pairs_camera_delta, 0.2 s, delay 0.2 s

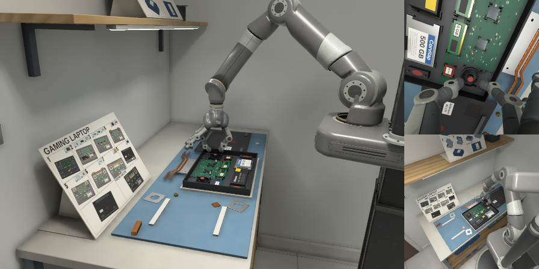R 57 59 1461, -2 95 32, -100 -1 -4, 31, tips 0 -29 176, 30 125 157, 0 26 178, -30 123 159. Base. Camera 593, 2 -95 -32

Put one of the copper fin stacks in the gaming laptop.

position x=-6 y=-3 z=-16 rotation rx=-0.1 ry=+2.4 rz=+0.8 grip=+8 thumb thumb_x=+0 thumb_y=-5 thumb_z=+0 index index_x=+0 index_y=+0 index_z=-1 middle middle_x=+0 middle_y=+5 middle_z=+0 ring ring_x=+0 ring_y=+2 ring_z=-2 | base forward=+0 left=+0 turn_left=+0.0
